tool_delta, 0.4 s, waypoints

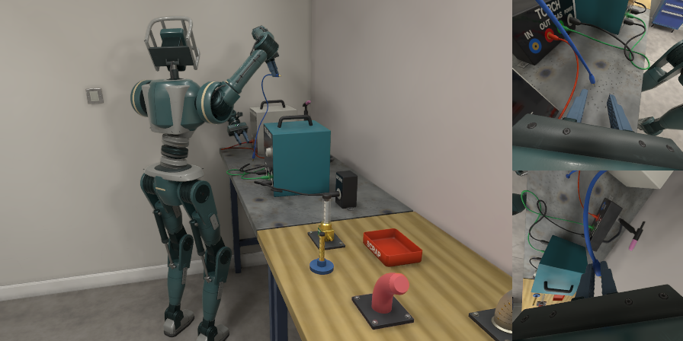R 90 138 2001, 34 93 -14, 61 -11 79, 12. L -87 513 2140, 37 61 -70, -91 8 -41, 36. Base. Camera 1487, -1 30 95, 100 3 0

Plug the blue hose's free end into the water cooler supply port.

R500500500500500500488 L488490556511523460500 B500500500
